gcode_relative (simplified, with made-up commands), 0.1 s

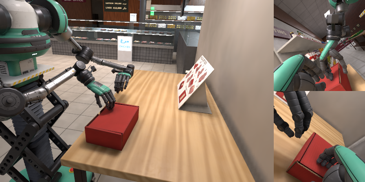R 382 60 86, 13 0 -99, 99 -10 13, 46, tips 15 16 124, 21 77 125, 4 77 125, -13 78 121, -27 80 109. L 410 165 132, -1 -74 -67, 2 67 -74, 6, tips 15 -36 124, 21 -57 125, 4 -57 125, -13 -58 122, -28 -60 109. Base. Camera 663 -644 487, -16 91 -39, 98 19 4

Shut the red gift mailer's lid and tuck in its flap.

T1 G91 G1 X1.2 Y-3.1 Z10.6 A0.0 B0.0 C0.0 S46.4
T2 G91 G1 X0.0 Y0.0 Z0.0 A0.0 B0.0 C0.0 S6.0
